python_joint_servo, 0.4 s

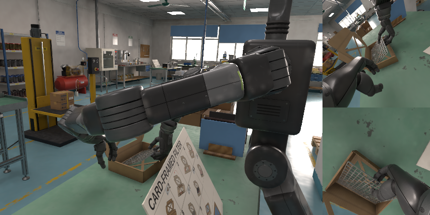R joints 76 16 -110 105 51 -76 -73, 414 -35 83, 82 -10 -57, -56 7 -82, 19, tips 15 30 124, 24 64 126, 6 64 126, -10 40 64, -22 40 58. L joints 71 45 -90 73 126 -59 -76, 486 188 115, -6 -11 -99, -6 99 -11, 35, tips 15 -22 124, 24 -72 126, 6 -72 125, -10 -40 66, -21 -39 59. Torso joints 387. Base. Camera 8 803 502, 40 -89 -23, -91 -41 4
right.servo_j([1.320, 0.278, -1.913, 1.833, 0.888, -1.331, -1.279])
right.gripper.move(0.019)
right.move_thumb(0.015, 0.030, 0.124)
right.move_index(0.024, 0.064, 0.126)
right.move_middle(0.006, 0.064, 0.126)
right.move_ring(-0.010, 0.040, 0.064)
right.move_little(-0.022, 0.040, 0.058)
left.servo_j([1.237, 0.777, -1.570, 1.268, 2.196, -1.022, -1.319])
left.gripper.move(0.035)
left.move_thumb(0.015, -0.022, 0.124)
left.move_index(0.024, -0.072, 0.126)
left.move_middle(0.006, -0.072, 0.125)
left.move_ring(-0.010, -0.040, 0.066)
left.move_little(-0.021, -0.039, 0.059)
torso.move(0.387)
base.move(0.000, 0.000, 0.000)

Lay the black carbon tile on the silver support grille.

right.servo_j([1.335, 0.296, -1.855, 1.887, 1.042, -1.360, -1.305])
right.gripper.move(0.022)
right.move_thumb(0.015, 0.027, 0.124)
right.move_index(0.023, 0.066, 0.126)
right.move_middle(0.007, 0.066, 0.126)
right.move_ring(-0.010, 0.040, 0.066)
right.move_little(-0.022, 0.040, 0.060)
left.move_thumb(0.015, -0.021, 0.124)
